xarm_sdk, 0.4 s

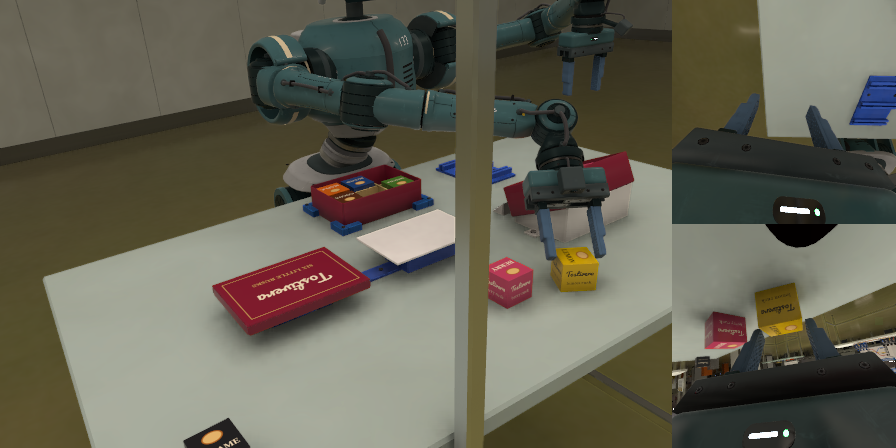R 698 -73 54, 59 -39 -71, 55 83 -1, 58. L 327 399 156, 0 0 -100, -20 -98 0, 66. Base. Camera 1178 -726 469, -80 44 -42, 51 85 -8
right.set_servo_cartesian([698.4, -72.7, 53.7, -179.6, 45.0, 146.8])
right.set_gripper_position(448)
left.set_servo_cartesian([326.9, 399.3, 156.4, 180.0, 0.0, -11.3])
left.set_gripper_position(512)
base.move(0.0, 0.0, 0.0)

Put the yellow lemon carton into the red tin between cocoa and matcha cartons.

right.set_gripper_position(394)
